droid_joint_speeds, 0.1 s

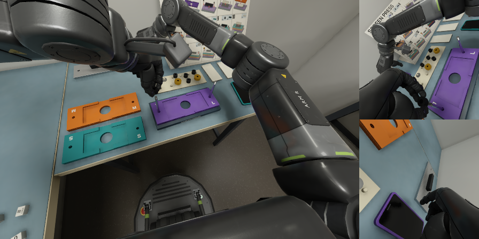R joints 101 13 -80 52 106 -58 -72, 708 10 54, 42 7 -90, -10 99 3, 60, tips 15 -4 125, 16 98 125, 6 43 74, -10 40 66, -22 39 59. L joints 123 27 -82 123 -100 82 -107, 423 -3 150, -1 0 -100, -90 44 1, 13, tips 15 -31 125, 24 -60 125, 6 -59 125, -10 -42 58, -21 -41 52. Torso joints 145. Base. Camera 180 -16 400, 47 -14 -87, -20 -98 5

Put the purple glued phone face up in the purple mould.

[-0.10, -0.03, 0.06, -0.06, 0.00, 0.00, -0.30, 0.37, 0.000, 0.000, 0.000, 0.000, 0.000, 0.000, 0.000, 0.000, 0.000, 0.000, 0.000, 0.000, 0.000, 0.000, 0.000, 0.00, 0.00, 0.00, 0.00, 0.00, 0.00, 0.00, 1.00, 0.000, 0.000, 0.000, 0.000, 0.000, 0.000, 0.000, 0.000, 0.000, 0.000, 0.000, 0.000, 0.000, 0.000, 0.000, 0.000, 0.000, 0.000, 0.00]
